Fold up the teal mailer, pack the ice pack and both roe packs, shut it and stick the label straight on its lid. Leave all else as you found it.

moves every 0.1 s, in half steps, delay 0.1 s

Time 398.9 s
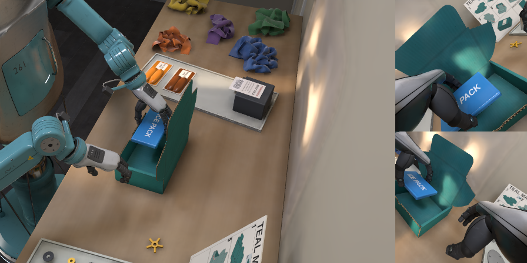C547 R450721417502598521600500491059t515509624i521584626m504584625e364705384 L475727466498600496405499532075t515495624i521406626m504406625e440709542

L505588487e478524504
L506580499
L505562502
L503546501
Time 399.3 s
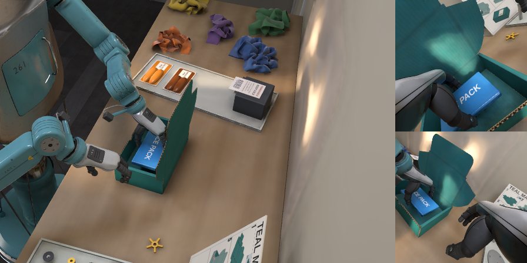C547 R451721417502598521600500491059t515509624i521584626m504584625e364705384 L476746461498600495405500531075t515495624i521406626m504406625e435714541

L500538500500500500500t500485500i500509501m500507500
L500522500t500495500i500503500m500502500
Lt500501500i500499500m500499500
Lt500501500m500498500
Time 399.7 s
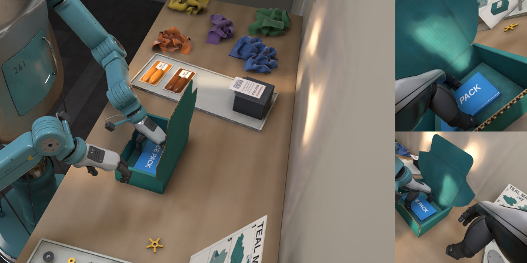C547 R450721417502598521600500491059t515509624i521584626m504584625e364705384 L476753461498600495405500531076t515496624i521406626m504406625e433715542

Lt500501500i500498500m500498500
Lt500502500i500497500m500497500
Lt500507500i500494500m500494500
Lt500509500i500496500m500491500
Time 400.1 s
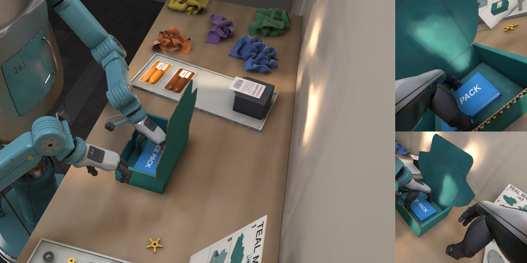C547 R450721417502598521600500491059t515509624i521584626m504584625e364705384 L476753461498600495405500531084t515500624i521401626m504402625e433715542

Lt500507500i500498500m500492500
Lt500503500i500501500
Lm500499500
Lt500499500m500502500
hold
Lm500502500
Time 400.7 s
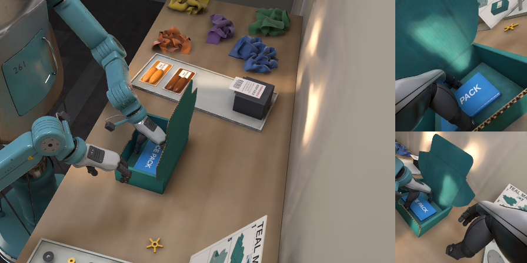C547 R450721417502598521600500491059t515509624i521584626m504584625e364705384 L476753461498600495405500531094t515507624i521400626m504396625e433715542

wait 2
L500456500t500495500i500505500m500506500
L500412504i500510500m500512500
L506398523t500495500i500504500m500512500
L509412549t500495500i500503500m500506500e531476530
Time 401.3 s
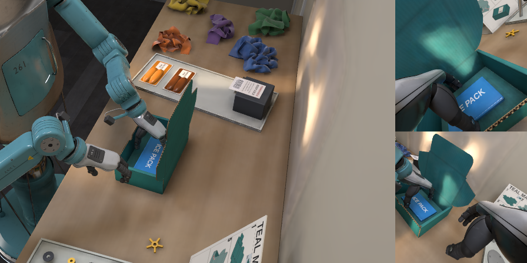C547 R451721417502598521600500491059t515509624i521584626m504584625e364705384 L476744462498600495405500531084t515503624i521405626m504402625e435713541

L517434574t500499500m500500501
L519456593t500491501i500507500m500502500
L517470603t500498500i500501500m500502500
L512476607t500494500i500501500
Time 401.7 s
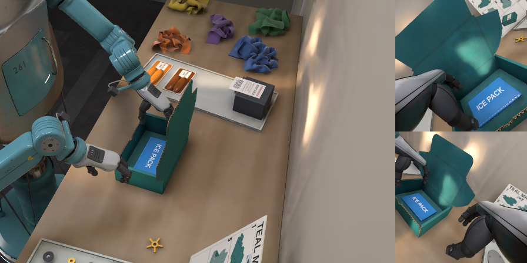C547 R451721417502598521600500491059t515509624i521584626m504584625e364705384 L479728478499600494405500531072t515497625i521411626m504408625e440710556

L501486607503502501500t501486500i500507500m500505500
L492494607502504499500t500501500i500500499m499500500
L486500608500506500500i500498500m500499500e473492609
L482502608i500495500e466484613
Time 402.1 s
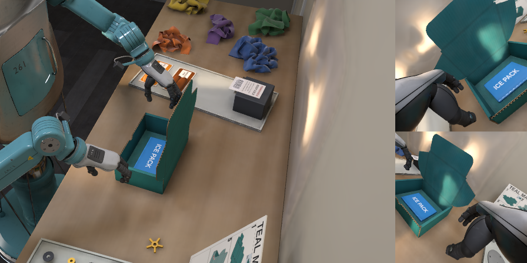C547 R450721417502598521600500491059t515509624i521584626m504584625e364705384 L479726501499600495405501533063t515490625i521413625m504411625e436710578

L482502608501504502500
L482504608501504502500
L484504609501504502500
L488504607501506502500
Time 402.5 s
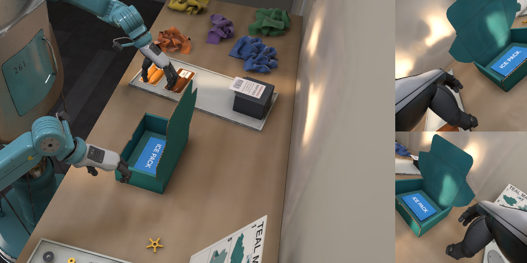C547 R450721417502598521600500491059t515509624i521584626m504584625e364705384 L475726524498600495407500536072t515496625i521410626m504410625e426703602

L490504608
L493502604500504500500
L493500580e455376578
L490500555502502499500e472396548
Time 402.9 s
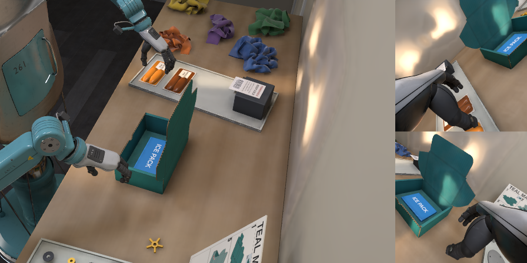C547 R450721417502598521600500491059t515509624i521584626m504584625e364705384 L473727546498600495408500539072t515496625i521410626m504410625e413681623

L489502538500502500500e471438529
R500500500 L488502536501502502500
L488504541501502502500
L486522546
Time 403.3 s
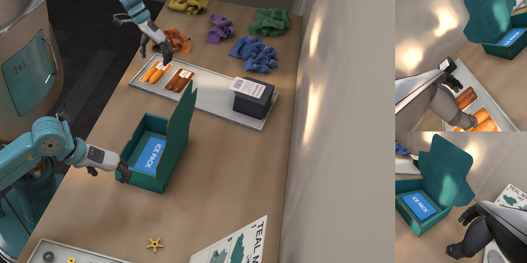C547 R450721417502598521600500491059t515509624i521584626m504584625e364705384 L471727554498600495408500540072t515496625i521410626m504410625e408674626

L482546548502502499500
L485566534
L492574512
L499554503
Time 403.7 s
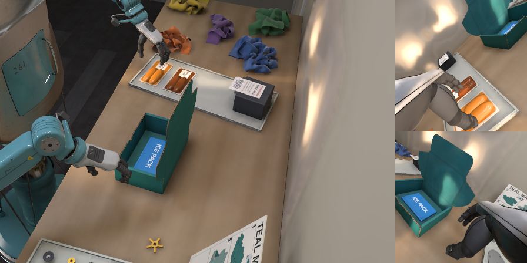C547 R450721417502598521600500491059t515509624i521584626m504584625e364705384 L468735562498600495409500541072t515496625i521410626m504410625e395684626

L500522500
hold
hold
hold
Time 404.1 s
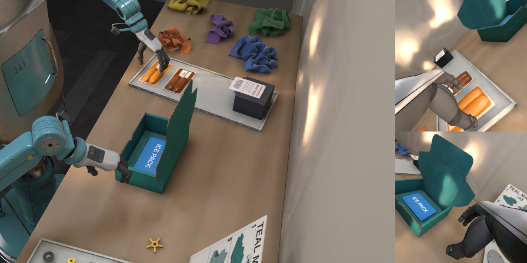C547 R450721417502598521600500491059t515509624i521584626m504584625e364705384 L467742563498600496409500541072t515496625i521410626m504410625e395686626

L507522497
L513542494
L511546495499500498500
L505538497
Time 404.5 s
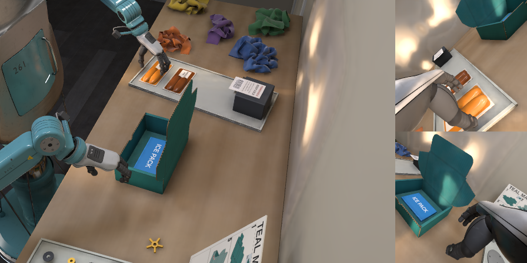C547 R450721417502598521600500491059t515509624i521584626m504584625e364705384 L469748562498600496409500542072t515496625i521410626m504410625e396689624

L500522500
hold
hold
Lt500499500i500502500m500503500
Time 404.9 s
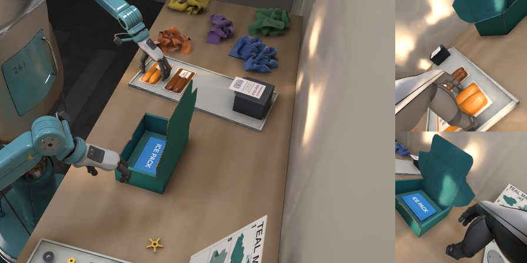C547 R450721417502598521600500491059t515509624i521584626m504584625e364705384 L469752562499600495409501542072t515496625i521410626m504409625e396691624

Lt500497500i500504500m500505500
hold
Lt500497500i500504500m500505500
Lt500502500i500504500m500499500
Li500504500
Li500504500
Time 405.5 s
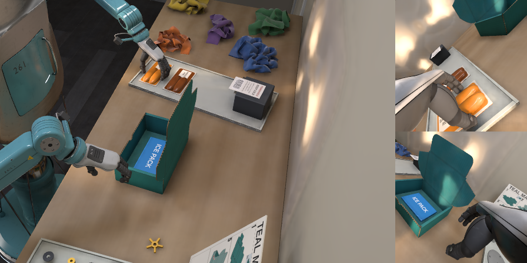C547 R450721417502598521600500491059t515509624i521584626m504584625e364705384 L470751562499600495409501541066t515495625i521415626m504414625e396691624

Li500504500
Lt500501500i500504500
Li500505500
Lt500501500
Lt500501500i500505500
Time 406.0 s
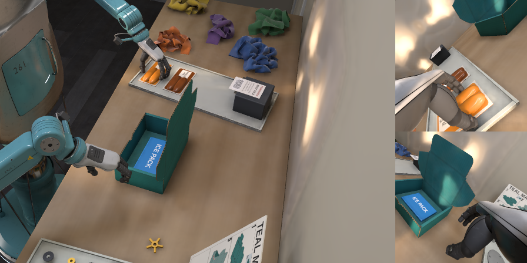C547 R450721417502598521600500491059t515509624i521584626m504584625e364705384 L470751562499600495409501541067t515497625i521420626m504412625e396691624

Lt500502500i500501500
Lt501495500i500504499m500502500
Lt501488500i500507499m500504500
Lt501485500i500509499m500505500
hold
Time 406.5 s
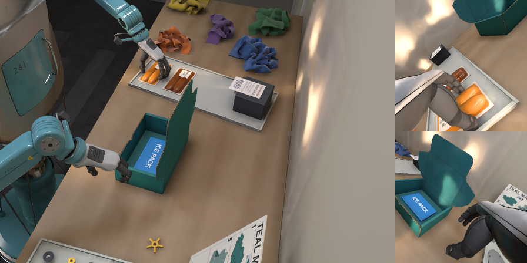C547 R450721417502598521600500491059t515509624i521584626m504584625e364705384 L469751562499600495409501541064t515496625i521421625m504413625e396691624

Lt500489500i500509499
hold
hold
L502488499
L502472499
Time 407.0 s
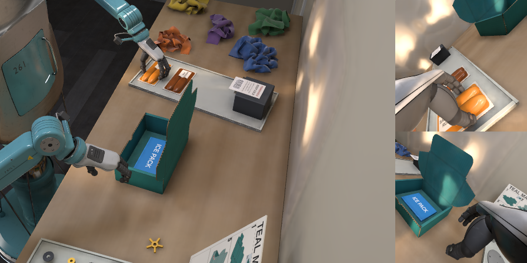C547 R450721417502598521600500491059t515509624i521584626m504584625e364705384 L469751562498600495409500541057t515491625i521422625m504416625e396690624

L502444499500500500500
L500420500
L500406500t501486498i499513498m500508499
L500408500t501488498i499511499m500511499
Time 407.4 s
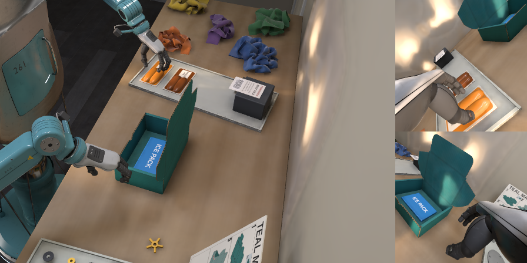C547 R450721417502598521600500491059t515509624i521584626m504584625e364705384 L470738562498600495409501541044t515482625i521430624m504417625e397684626

L500442500t499500500i500498501m500501500
L500480500t500499501i500499502m500502501
Lt499499501i501500502m500504501
L500500500i500504500m500505500
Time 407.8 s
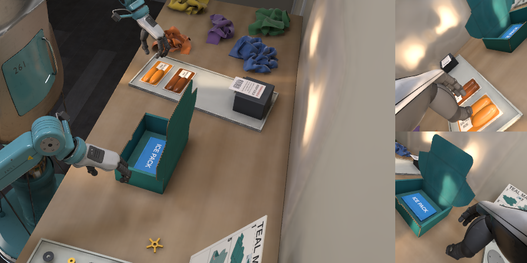C547 R450721417502598521600500491059t515509624i521584626m504584625e364705384 L469728562498600495409500541034t515477624i521433625m504422625e398682627

Lt500495500i500506500m500505500
Lt500495500i500506500m500505500
Lt500495500i500505500m500505500
Lt500496500i500506500m500505500
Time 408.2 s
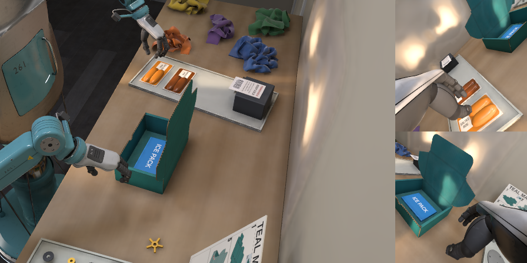C547 R450721417502598521600500491059t515509624i521584626m504584625e364705384 L469728562498600495409500541023t515472625i521439626m504429625e398682627

Lt500496500i500506500m500505500
Lt500495500i500506500m500505500
Lt500495500i500505500m500505500
Lt500495500m500505500
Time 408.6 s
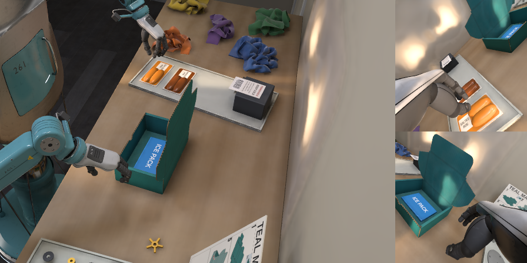C547 R450721417502598521600500491059t515509624i521584626m504584625e364705384 L469728562498600495409500541010t515466625i521447626m504436625e398682627

Lt500495500m500505500
Lt500495500m500505500
L500506500t500505500i500489501m500499500
L502520499t500512500i501485500m500492500
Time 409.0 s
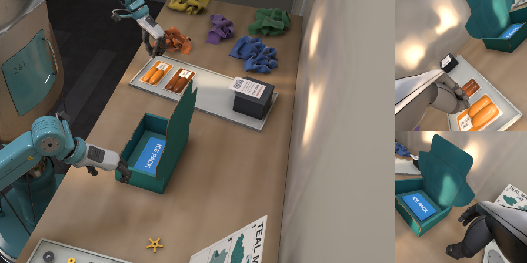C547 R450721417502598521600500491059t515509624i521584626m504584625e364705384 L469728562498600495409500541001t515461625i521449626m505441626e398682627

L503530501t500517499i500480499m500487499
L503534501500502500500t500519500i500479500m500486500
L502534499t500519500i500481500m500485500
L502532499t500519500i500482500m500482501
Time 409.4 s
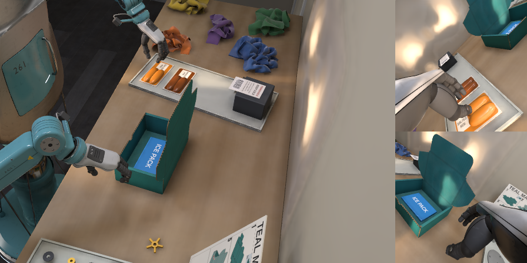C547 R450721417502598521600500491059t515509624i521584626m504584625e364705384 L470733562498600495409500542032t515476624i521429626m504430625e398683627

L502532499t500514500i500488499m500484500
L502534499
L502528499500502500500t500498500i500503500m500501500
L500514500t500501500i500499500m500499500
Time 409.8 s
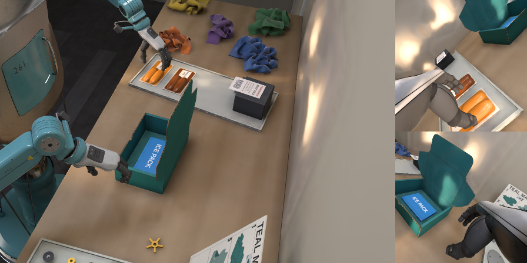C547 R450721417502598521600500491059t515509624i521584626m504584625e364705384 L470741562498600495409500542070t515495625i521411625m504411625e399685626

Lt500503500i500497500m500497500
hold
L500500500
hold
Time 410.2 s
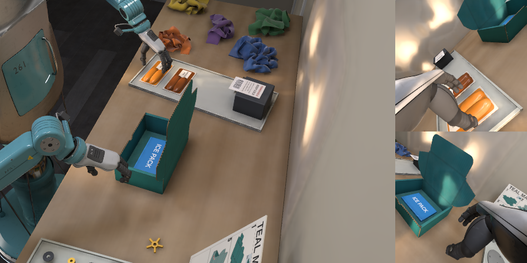C547 R450721417502598521600500491059t515509624i521584626m504584625e364705384 L470742562498600495410500543074t515497625i521409625m504409626e398685626

hold
hold
L500522500i500501500
L500544500t500494500i500504500m500502499
L498548501500498500500t500499500i500501500m500501500
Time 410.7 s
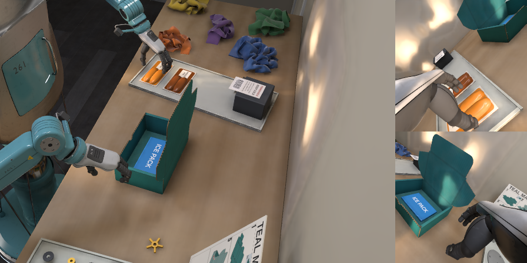C547 R450721417502598521600500491059t515509624i521584626m504584625e364705384 L470745562498600495410500543074t515498625i521409625m504409626e398687625

L498538501t500493500i500505500m500503500
L500522500t500502500i500498500m500500501
hold
Lm500498500
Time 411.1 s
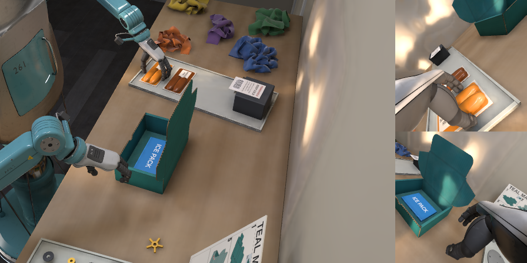C547 R450721417502598521600500491059t515509624i521584626m504584625e364705384 L470751562498600495409501542068t515494625i521412626m504411625e398690624

Li500503500m500503500
Lt500502500i500505500m500505500
hold
Li500505500m500505500
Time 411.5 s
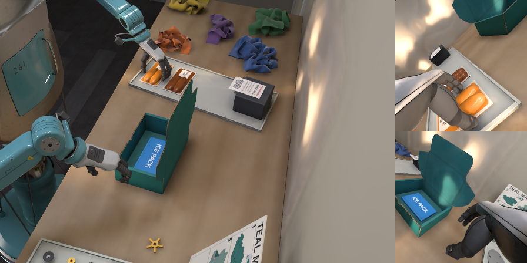C547 R450721417502598521600500491059t515509624i521584626m504584625e364705384 L470751561499600495409501542069t515498625i521414625m504414625e397690624

Lt500502500i500505500m500499500
Li500505500m500499500
Li500505500
Lt500502500i500505500
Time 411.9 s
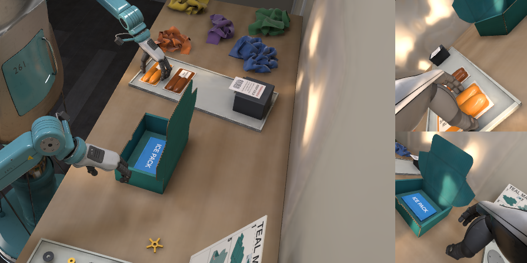C547 R450721417502598521600500491059t515509624i521584626m504584625e364705384 L470752562499600495409501542068t515499625i521419626m504414625e397690624

Li500505500
Li500505500
Lt500501500i500505500
Li500505500
Lt500501500i500506500
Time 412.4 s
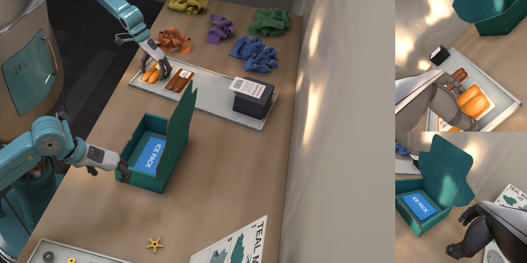C547 R450721417502598521600500491059t515509624i521584626m504584625e364705384 L470751561499600495409501542068t515502625i521424626m504414625e397690624

Li500506500
Lt501498500i500502499m500501500
Lt501493501i499504499m500502500
Lt501492501m500503500
Lt501492501i499505500
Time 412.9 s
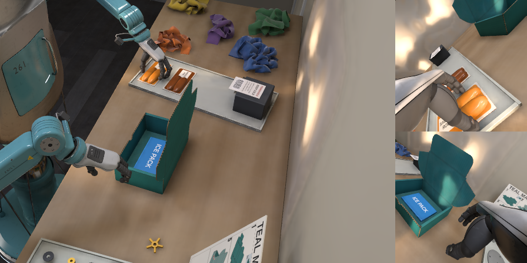C547 R450721417502598521600500491059t515509624i521584626m504584625e364705384 L470751561499600495409501542067t515501625i521425625m504415625e398690624

Lt501492501i500506499
Lt500491501m500501500
Lt500491501i500507499m500502500
Lt500491501
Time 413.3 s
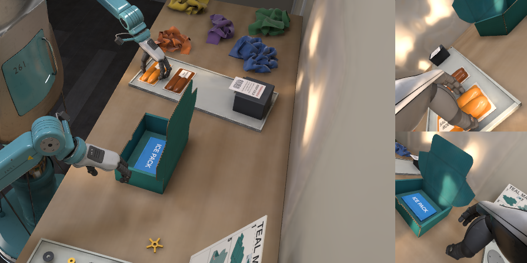C547 R450721417502598521600500491059t515509624i521584626m504584625e364705384 L470751561498600495409500542061t515497625i521426625m504417625e398690624

Lt500490500i500508498m500502499
Lt500490500
Lt501489500i500509498
hold
L498504501
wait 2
L496502502
hold
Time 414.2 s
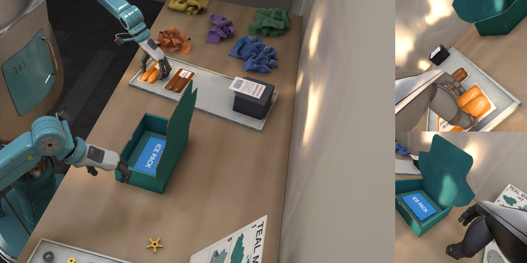C547 R450721417502598521600500491059t515509624i521584626m504584625e364705384 L470751562498600496409500542059t515496625i522425625m504419624e398690624

L496500502
hold
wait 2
L500500500
hold
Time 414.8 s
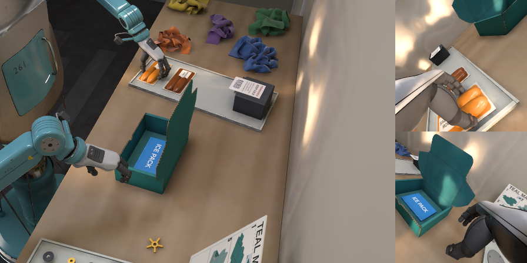C547 R450721417502598521600500491059t515509624i521584626m504584625e364705384 L470751562498600495409500542058t515496625i522425625m504419624e397690624

L500498500
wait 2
Lt501487500i499513498m500503500
hold
Lm500503500
Lt501486499i499513497m500502500
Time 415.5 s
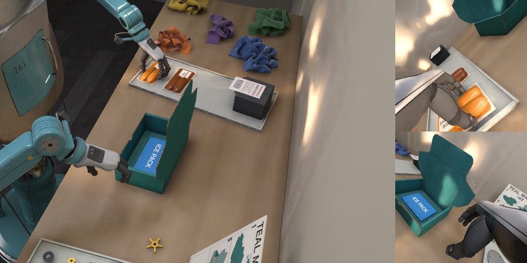C547 R450721417502598521600500491059t515509624i521584626m504584625e364705384 L470751562498600495409500542057t514495625i521426626m504421624e397689624

Li499514497m500502500
hold
L500498500
L500494500
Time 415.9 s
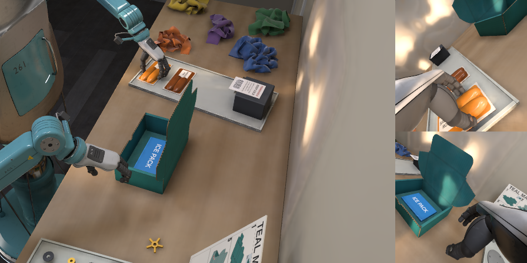C547 R450721417502598521600500491059t515509624i521584626m504584625e364705384 L470751562498600495409500542056t514495625i521426626m504422625e397689624

L500486500
L500478500
L502464499
L504444498
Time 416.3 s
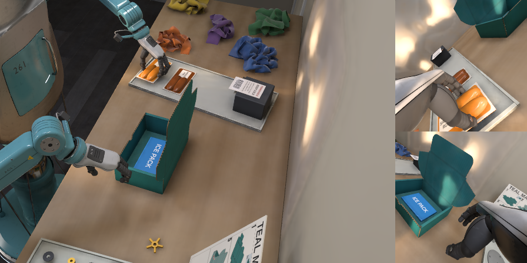C547 R450721417502598521600500491059t515509624i521584626m504584625e364705384 L470746562498600495409500542056t514495625i521426626m504422625e398687625

L504422498
L502404499
L500420500
L498460501
